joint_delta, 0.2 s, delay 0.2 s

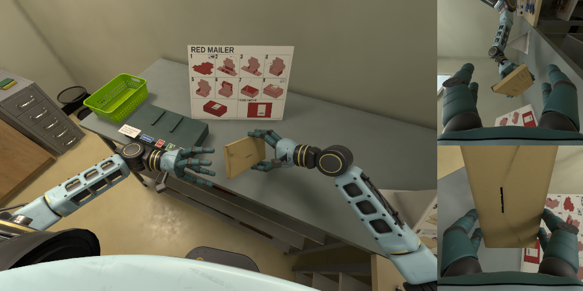R joints 12 39 -29 117 69 -51 -7, 466 -51 918, 36 77 -52, 59 24 77, 96, tips 19 -57 132, 19 55 132, -19 56 132, -19 -57 132. L joints -5 52 -24 113 139 -57 -98, 347 81 959, 0 -100 0, 0 0 -100, 112, tips 18 66 131, 19 -66 131, -19 -66 131, -19 66 131. Torso joints 705. Base. Head 10 54. Camera 124 13 1395, 57 10 -81, 18 -98 0

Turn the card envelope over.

R465483528453721534179485t500507501i500487502m500490502r500511502 Lt500500500i500500500m500500500r500500500 B500500500
